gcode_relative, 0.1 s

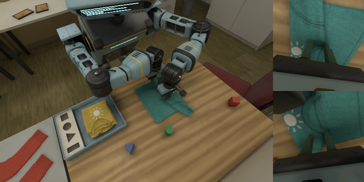R 421 71 782, 17 0 -98, -15 -99 -3, 32. L 529 66 779, 0 0 -100, -7 -100 0, 32. Base. Camera 813 -258 1456, -51 24 -83, 52 85 -6

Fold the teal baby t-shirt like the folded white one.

T1 G91 G1 X0.0 Y0.9 Z-1.8
T2 G91 G1 X0.3 Y0.7 Z-2.4
